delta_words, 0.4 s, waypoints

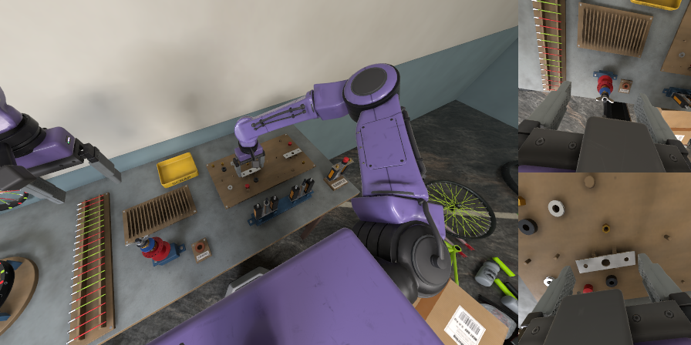R -38 582 435, 0 100 0, 88 0 48, 94. L -357 308 186, 0 100 0, 89 0 45, 94. Base. Head -27 55. Camera 621, 0 82 58, 100 0 0

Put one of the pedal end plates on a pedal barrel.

R right 2 down 18 away 2 tipaway 0 open 1 L right 0 B500500500
